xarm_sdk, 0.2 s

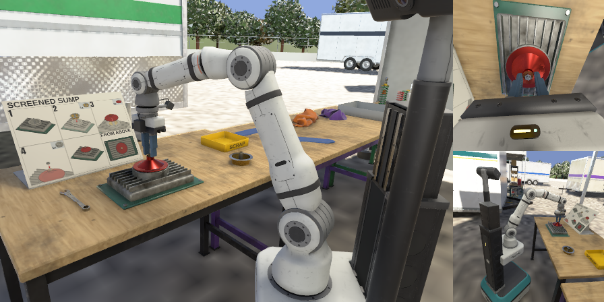R 532 -264 121, -1 0 -100, -85 53 1, 24. Base. Camera 213 685 461, 7 -94 -32, -100 -8 3
arm.set_servo_cartesian([532.1, -264.5, 121.2, 179.6, -0.3, -122.2])
arm.set_gripper_position(187)
base.move(0.0, 0.0, 0.0)

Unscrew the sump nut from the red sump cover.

arm.set_servo_cartesian([532.2, -264.4, 121.1, 179.6, -0.3, -122.2])
arm.set_gripper_position(1)
